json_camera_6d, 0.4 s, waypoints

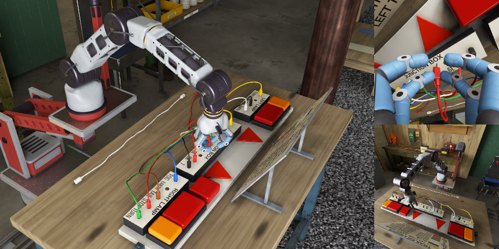R 81 67 1277, 3 69 73, -94 27 -22, 20, tips 18 -18 131, 18 18 131, -18 12 144, -18 -10 143. Base. Camera 1807, 1 -80 -60
{"arm": {"position": [0.081, 0.067, 1.277], "rotation": [0.344, 0.676, -0.652, -0.939, 0.267, -0.217], "gripper": 0.020, "thumb": [0.018, -0.018, 0.131], "index": [0.018, 0.018, 0.131], "middle": [-0.018, 0.012, 0.144], "ring": [-0.018, -0.010, 0.143]}, "base": [0.000, 0.000, 0.000]}

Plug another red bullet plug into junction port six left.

{"arm": {"position": [0.057, 0.078, 1.309], "rotation": [0.336, 0.745, -0.576, -0.935, 0.191, -0.299], "gripper": 0.019, "thumb": [0.018, -0.018, 0.131], "index": [0.018, 0.018, 0.131], "middle": [-0.018, -0.007, 0.134], "ring": [-0.018, 0.008, 0.134]}, "base": [0.000, 0.000, 0.000]}
